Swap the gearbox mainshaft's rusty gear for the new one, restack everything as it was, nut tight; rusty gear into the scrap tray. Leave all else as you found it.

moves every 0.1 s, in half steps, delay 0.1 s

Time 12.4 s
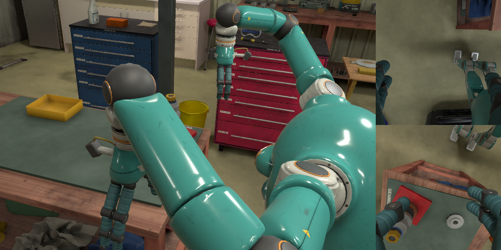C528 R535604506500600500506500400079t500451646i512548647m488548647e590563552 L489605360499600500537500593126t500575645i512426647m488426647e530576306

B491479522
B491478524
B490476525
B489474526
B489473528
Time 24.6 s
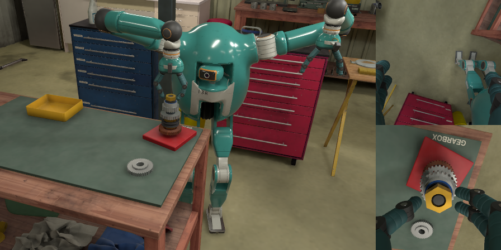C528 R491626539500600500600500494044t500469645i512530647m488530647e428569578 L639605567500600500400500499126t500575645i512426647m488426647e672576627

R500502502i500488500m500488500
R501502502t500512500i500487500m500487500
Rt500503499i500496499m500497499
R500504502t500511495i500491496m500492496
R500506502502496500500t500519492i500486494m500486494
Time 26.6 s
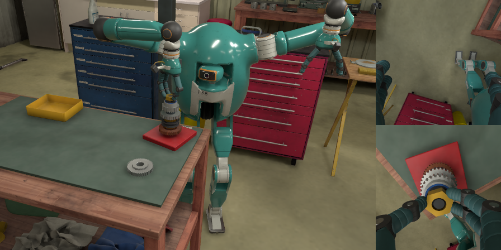C528 R491626538500600500412500548026t500477645i512518646m488522646e426577574 L639605567500600500400500499126t500575645i512426647m488426647e672576627

R503500507500384500500
R501500506502382500500e499512496
R501500506502382500500
R498500508502384500500
R497500505500384500500e499512498
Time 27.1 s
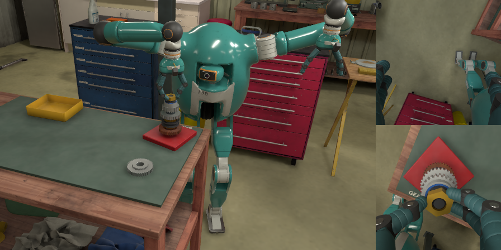C528 R492626538500600500411500454026t500477645i512519646m488523646e427581573 L639605567500600500400500499126t500575645i512426647m488426647e672577627

R497500505500384500500
R495500505500386500500
R493500503502386500500e499510498
R494500501500384500500
R494500501500384500500
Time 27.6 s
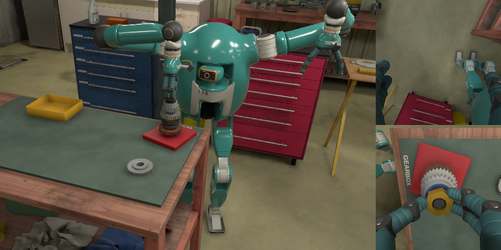C528 R492626539500600500497500400026t500477645i512519646m488523646e427584572 L639605567500600500400500499126t500575645i512426647m488426647e672576627

R494500499500382500500
R495500497500384502500e501512496
R497500497498392501500
R497500495500434500500
R497500495500474500500
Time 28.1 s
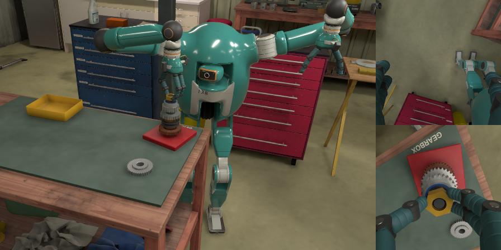C528 R491626540500600500584500445026t500477645i512519646m488523646e427588571 L639605567500600500400500499126t500575645i512426647m488426647e672576627

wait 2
R499500496t500515495i500493497m500487496
R500500498t500505499i500497499m500495499
R500500500500500500500t500499500i500501500m500501500
R500500500500508500500t500498500i500502500m500502500
R498500500500546500500t500497500i500503500m500503500
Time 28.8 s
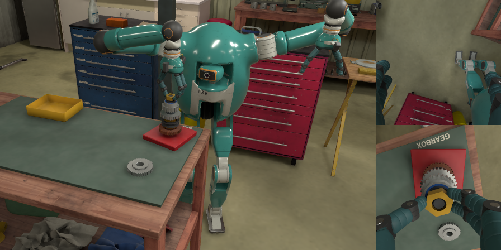C528 R491626540500600500585500448030t500475645i512520646m488524647e427588571 L639605567500600500400500499126t500575645i512426647m488426647e672576627

R499500498500590500500t500496500i500504500m500504500e499484506
R499500498500610500500t500494500i500510500m500506500
R499500496500614500500t500496500i500511500
R499502496500614500500t500497500i500509500m500502500
R499500498500614500500i500503500e499484506
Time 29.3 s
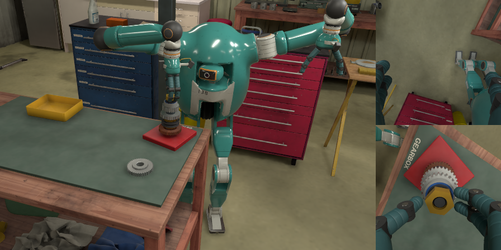C528 R491626539500600500505500400044t500469645i512532646m488531647e427585572 L639605567500600500400500499126t500575645i512426647m488426647e672576627

R500498500500612500500i500499500
R500500500500612500500
R500500500500614500500i500498500
R500500500500616500500e501480506
R500500500500612500500
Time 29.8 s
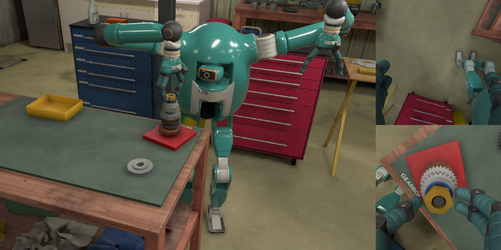C528 R491626539500600500415500447045t500469645i512531646m488530647e427580573 L639605567500600500400500499126t500575645i512426647m488426647e672576627

R500500500500614500500
R500498500500614500500
R500500500500614500500
R500500500500612500500e498484508
R500500500500614500500
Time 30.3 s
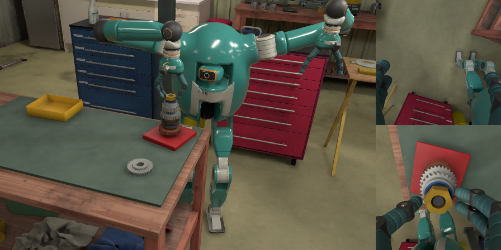C528 R491626539500600500419500558044t500469645i512531646m488530647e426577574 L639605567500600500400500499126t500575645i512426647m488426647e672576627

R500500500500614500500
R500502500500612500500
R500500500500612500500e499482506
R500498500500612500500
R500500500500614500500
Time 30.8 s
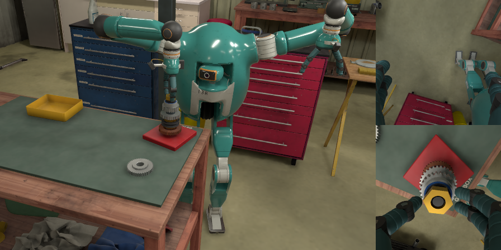C528 R491626539500600500500500600044t500469645i512531646m488530647e427573576 L639605567500600500400500499126t500575645i512426647m488426647e672576627

R500500500500614500500
R500500500500614500500
R500500500500614500500e503484507
R500500500500612500500
R500500500500612500500
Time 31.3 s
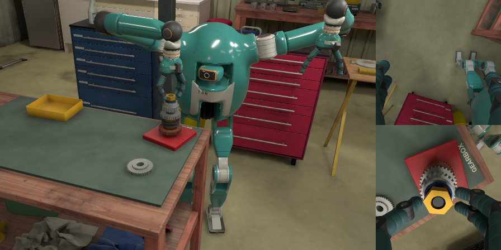C528 R491626539500600500588500548044t500469645i512531646m488530647e427570577 L639605567500600500400500499126t500575645i512426647m488426647e672576627

R500500500500614500500
R500500500500606500500e503484507
R500500500500566498500
hold
hold
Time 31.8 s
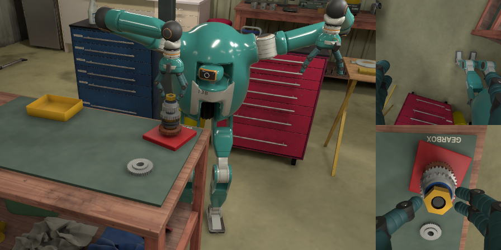C528 R491626539500600500597500477044t500469645i512531646m488530647e428568578 L639605567500600500400500499126t500575645i512426647m488426647e672576627

hold
Rt500504500i500496500m500495500
R500500498t500512500i500488500m500487500
hold
R500500498500492500500t500512500i500488500m500488500
R500500500500454500500t500503499i500500499m500498499
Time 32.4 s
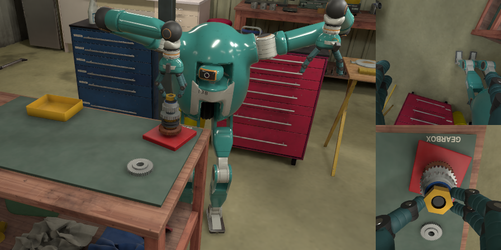C528 R491626539500600500598500480030t500475647i512522647m488522648e428568578 L639605567500600500400500499126t500575645i512426647m488426647e672576627

R500500500500410502500t500507497i500497498m500495497
R500502500500390502500t500512495i500493497m500491496
R502500500500388500500t500513495i500491497m500490496e499510496
R502498500500386500500i500490498m500489497
R500498502500386500500
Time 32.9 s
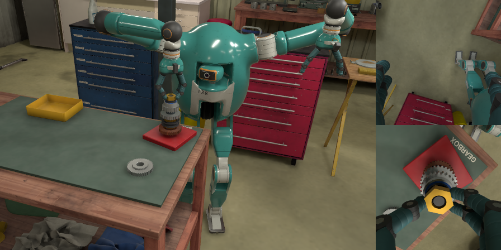C528 R491626539500600500572500569029t500476645i512522646m488522647e427571577 L639605567500600500400500499126t500575645i512426647m488426647e672576627

R500498502500386500500
R500498500500386500500t500513496i500491497m500490497e499508496
R500498500500386500500
R500500500500386500500
R498500500500386500500
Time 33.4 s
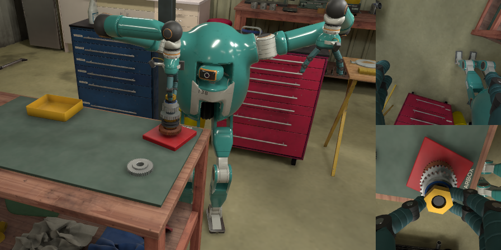C528 R491626539500600500474500597029t500476645i512522646m488522647e427575575 L639605567500600500400500499126t500575645i512426647m488426647e672576627

R498498500500386500500e499508498
R498498500500386500500
R498498500498388500500
R498498500498386500500
R499498498500386500500e499512496
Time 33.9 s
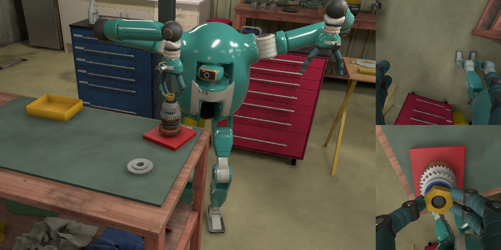C528 R491626539500600500406500535029t500476646i512522646m488522647e426579574 L639605567500600500400500499126t500575645i512426647m488426647e672576627

R500498498500386500500
R500498498500386500500
R500498498500386500500e499508498
R500498498498386500500
R500498498498386500500
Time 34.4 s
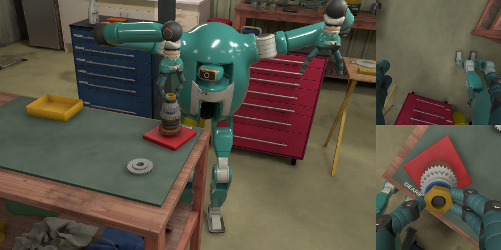C528 R491626539500600500424500435029t500476646i512522646m488522647e426582573 L639605567500600500400500499126t500575645i512426647m488426647e672576627

R500498498500384500500
R502498499500386498500e501510496
R502498499500386498500
R502498499500386500500
R502498499500386500500e503508495
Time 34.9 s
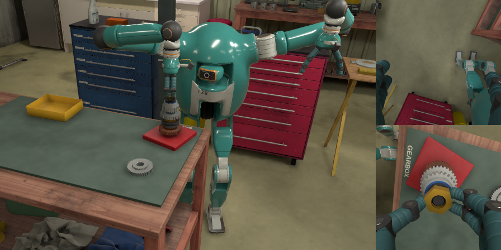C528 R491626539500600500531500405029t500476646i512522646m488522647e427586571 L639605567500600500400500499126t500575645i512426647m488426647e672576627

R502498499500386500500
R502498500498396500500
R502500500498434500500
R502498500500476500500
hold
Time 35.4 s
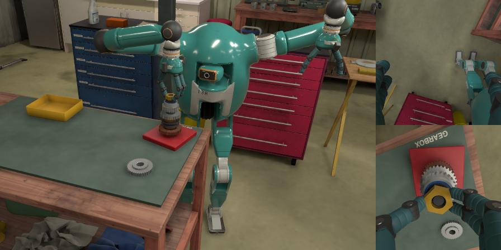C528 R491626539500600500586500449029t500476646i512522646m488521647e427588571 L639605567500600500400500499126t500575645i512426647m488426647e672576627

hold
R502500500500498500500t500510497i500494498m500493498
R500500500t500503499i500498499m500498499
Rt500499500i500501500m500501500
R500500500500510500500t500498500i500502500m500502500
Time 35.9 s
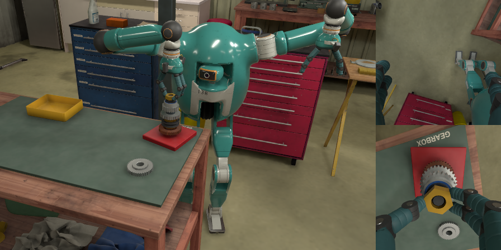C528 R491626539500600500587500450030t500475646i512523646m488522647e427588571 L639605567500600500400500499126t500575645i512426647m488426647e672576627

R500500500500548500500t500497500i500503500m500503500
R500500500500590500500t500496500i500504500m500504500
R502500500500610500500t500494500i500506500m500507500e499482506
R502498500500614500500t500495500
R500498500500612500500t500498500
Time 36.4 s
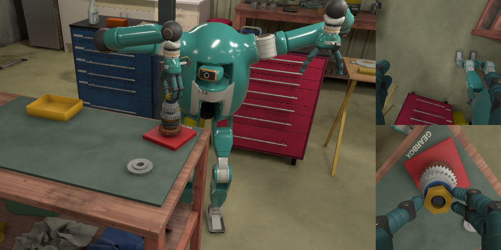C528 R491626539500600500526500404044t500468646i512529646m488529647e427585571 L639605567500600500400500499126t500575645i512426647m488426647e672576627

R500500500500612498500
R500500500500614498500t500501500e499486506
R500500500500614500500
R500500500500614500500
R500500500500614500500e501482506
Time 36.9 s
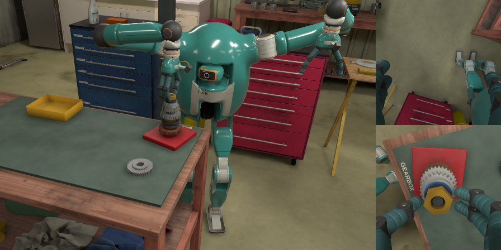C528 R491626539500600500436500423045t500468646i512530646m488531647e426582573 L639605567500600500400500499126t500575645i512426647m488426647e672576627

R500500500500612500500
R500500500500612500500
R500500500502614500500
R500500500502614500500
R500500500500614500500e501484506
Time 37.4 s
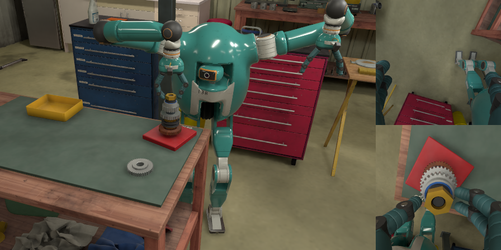C528 R491626539500600501402500519045t500468646i512530646m488531647e427578574 L639605567500600500400500499126t500575645i512426647m488426647e672576627

R500500500500614500500
R500498500500614500500
R500500500500612500500e501482506
R500500500500614500500
R500500500500614500500
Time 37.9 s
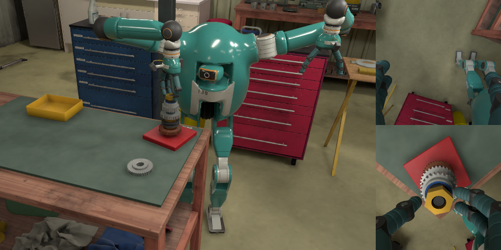C528 R491626539500600500469500595045t500468646i512530646m488531647e427574576 L639605567500600500400500499126t500575645i512426647m488426647e672576627

R500500500500612500500
R500500500500614500500
R500500500502614500500e503484507
R500500500502612500500
R500498500500614500500
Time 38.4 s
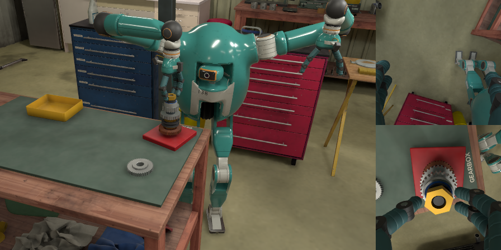C528 R491626539500600500576500565045t500468646i512530646m488531647e427571577 L639605567500600500400500499126t500575645i512426647m488426647e672576627

R500500500500614500500
R500500500500614500500
R500500500500604500500e505484505
R500500500500566500500
R500500500500524500500
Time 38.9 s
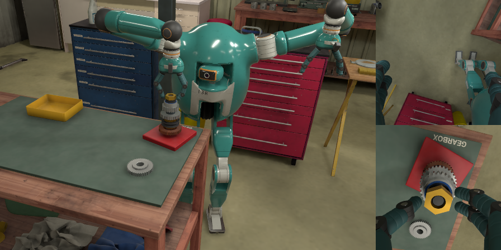C528 R491625539500600500598500482045t500468646i512530646m488531647e428567578 L639605567500600500400500499126t500575645i512426647m488426647e672576627

hold
hold
Rt500505500i500496500m500495500
R500500502t500512500i500488500m500487500
Rt500513500
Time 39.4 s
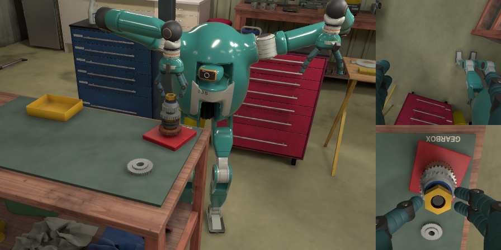C528 R491626539500600500597500477032t500475646i512525647m488524647e428567578 L639605567500600500400500499126t500575645i512426647m488426647e672576627

R500500500500492500500t500512500i500488500m500488500
R500500500500452500500t500503498i500498499m500498499
R500502500500410500500t500508496i500495497m500495497
R500502500500390500500t500513494i500492496m500492496
R500500500500388500500i500491497e499510496
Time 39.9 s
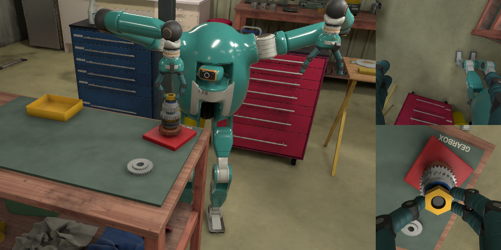C528 R491626539500600500590500543030t500476645i512524646m488523647e427570577 L639605567500600500400500499126t500575645i512426647m488426647e672576627

R500498500500388500500t500513496i500490497m500490497
R500498500500388500500
R500498500500386500500
R500498500500386500500e499508496
R502498500498386500500
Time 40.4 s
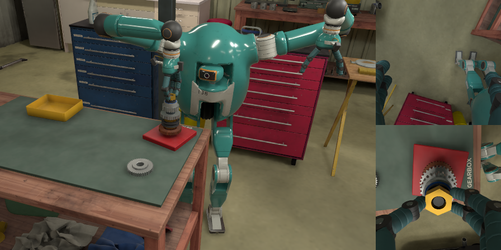C528 R491626539500600501506499600030t500476645i512524646m488523647e427573576 L639605567500600500400500499126t500575645i512426647m488426647e672576627

R502498500498388500500
R500498500500388500500
R500498500500386500500e501506496
R500498500500386500500
R500498500500386500500
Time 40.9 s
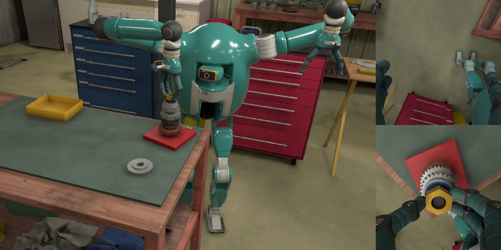C528 R491626539500600501416500554030t500476645i512524646m488523647e427576575 L639605567500600500400500499126t500575645i512426647m488426647e672577627

R500498500500386500500
R500498500498386500500
R500498500498386500500e499510498
R500498500500388500500
R500498500500386500500
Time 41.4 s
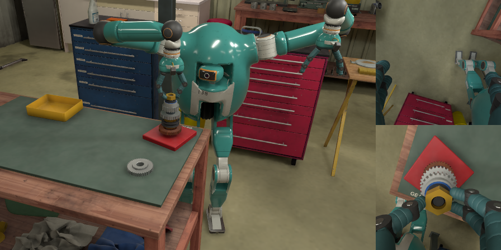C528 R491626539500600500407500462030t500476646i512523646m488523647e427580573 L639605567500600500400500499126t500575645i512426647m488426647e672576627

R500498500500386500500e501510496
R500498500500386500500
R500498500500386500500
R500498500500388500500
R500496500500386500500e501508496
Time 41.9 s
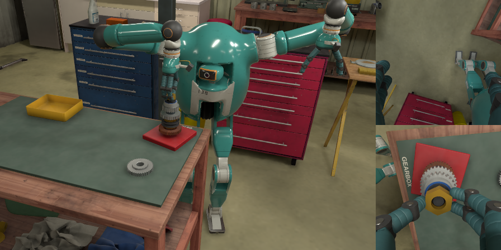C528 R491625539500600500489500401030t500476646i512523646m488523647e427584572 L639605567500600500400500499126t500575645i512426647m488426647e672576627

R500496500500386500500
R500496500500388500500
R500494500500386500500
R500494500500394500500e503506497
R500494500500434500500
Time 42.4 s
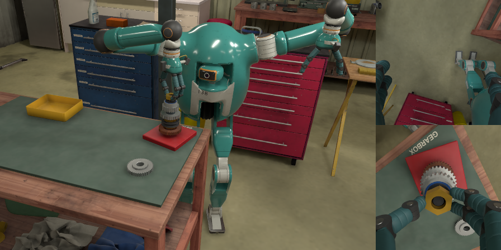C528 R491625539500600500580500441030t500476646i512523646m488522647e427587571 L639605567500600500400500499126t500575645i512426647m488426647e672576627

hold
R500496498500496500500
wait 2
R500496500t500510497i500494499m500493498
R500498500t500503499i500498499m500498499
Rt500499500i500501500m500501500
R500500500500506500500t500498500i500502500m500502500
R500500500500546500500t500497500i500503500m500503500
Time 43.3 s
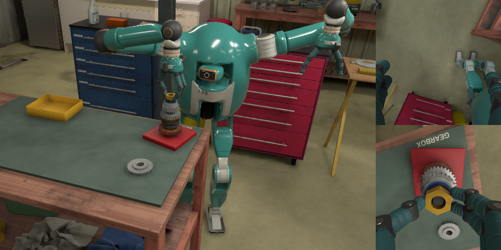C528 R491625539500600500586500449032t500474646i512524646m488523647e427587571 L639605567500600500400500499126t500575645i512426647m488426647e672576627

R500502500502590500500t500496500i500504500m500504500
R500502500502610500500t500495500i500506500m500506500e499486504
R500500500500614500500i500504500
R500500500500614500500m500503500
R500500500500612500500e499484506
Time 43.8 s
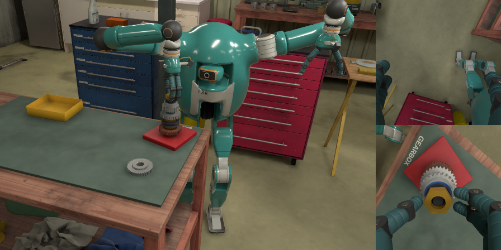C528 R491625539500600500506500400044t500468646i512530646m488530647e427585572 L639605567500600500400500499126t500575645i512426647m488426647e672576627

R500502500500614500500
R500500500500614500500
R500500500500614500500
R500498500500614500500e501482506
R500498500500614500500
